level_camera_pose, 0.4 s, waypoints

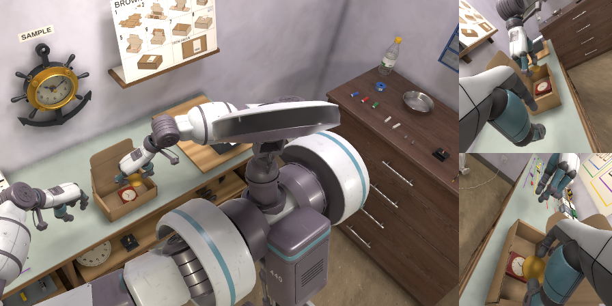R -208 1271 989, -6 99 16, -90 2 -43, 28, tips 24 24 136, 26 89 135, 9 56 79. L -371 1243 820, 11 98 14, -61 18 -77, 16, tips 22 -33 153, 23 -83 154, 8 -55 93. Base. Camera 1367, 8 74 67, 99 -11 0
R448818497494599516410502457028t500500500i500500500m500500500 L407811455511598514439518423016t500500500i500500500m500500500 B500500500

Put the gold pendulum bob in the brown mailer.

R444819494494599516410501457013t502522493i503480491 Lt501501500i500499501
